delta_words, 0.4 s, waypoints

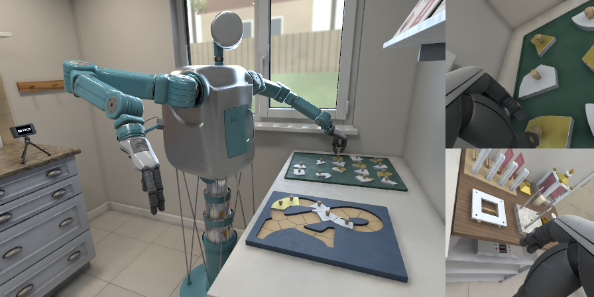R -177 269 549, 0 100 0, 49 0 -87, 96, tips 15 -12 123, 21 106 124, 4 106 125. L 650 472 1443, 0 100 0, -98 0 -22, 8, tips 15 -30 124, 15 -64 125, 6 -43 74. Base. Camera 527, -1 28 96, 100 4 0

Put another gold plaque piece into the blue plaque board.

R right 0 L down 19 tipaway 0 close 5t500496500i500504500m500500500 B500500500
